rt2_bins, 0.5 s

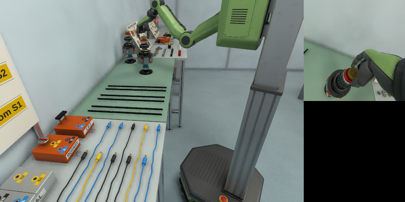R 665 -103 1056, 0 0 -100, 99 15 0, 23, tips 4 20 125, 26 72 126, 6 45 70, -10 42 62. Base. Camera -123 899 1303, 51 -69 -51, -82 -58 -4

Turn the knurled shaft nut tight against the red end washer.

0 128 128 128 128 128 128 255 134 139 128 124 117 126 128 128 128 128 128 128 128 128 128
